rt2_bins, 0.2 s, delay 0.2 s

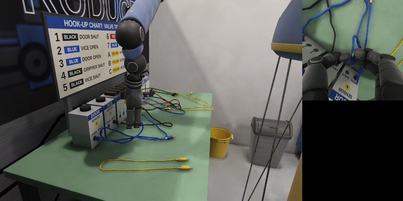R 732 -109 938, 10 -22 -97, -18 95 -24, 6, tips 0 -16 157, 15 11 159, -15 14 159. Base. Camera 673 596 1287, -3 -94 -33, -100 3 0

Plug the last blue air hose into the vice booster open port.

0 141 117 115 127 128 105 255 128 128 128 128 128 128 128 128 128 128 128 128
